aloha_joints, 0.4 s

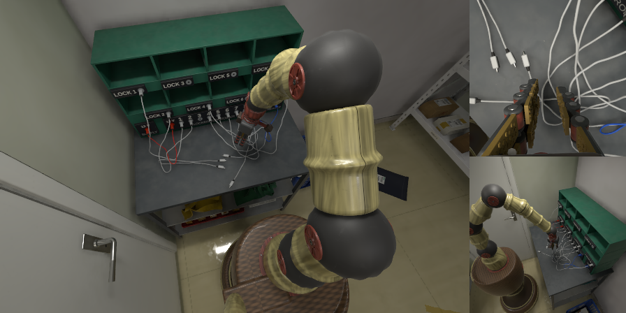R joints 4 3 40 101 20 29 -74, 550 9 931, 16 15 -98, 80 -60 4, 25. Torso joints 223. Base. Camera 41 174 1698, 48 -13 -87, -26 -97 0
[0.072, 0.059, 0.691, 1.760, 0.346, 0.505, -1.300, 0.19, 0.223, 0.000, 0.000, 0.000]

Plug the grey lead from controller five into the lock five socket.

[-0.073, 0.141, 0.701, 1.692, 0.340, 0.537, -1.367, 0.19, 0.223, 0.000, 0.000, 0.000]
